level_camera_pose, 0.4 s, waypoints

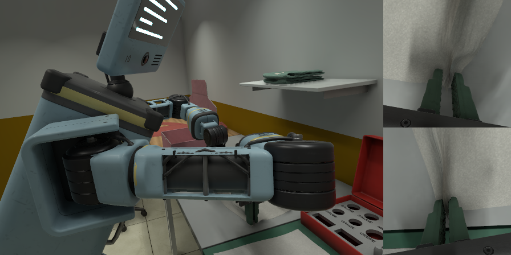R 137 452 636, -1 100 1, 89 0 45, 7. L 63 452 844, 0 100 1, -92 0 -39, 14. Base. Camera 466, -2 24 97, 100 10 0
R534613409499600501589500545007 L516613461500600501408500461014 B500500500

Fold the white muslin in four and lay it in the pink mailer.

R534614409499600501589500545014 L516614461500600501408500461014
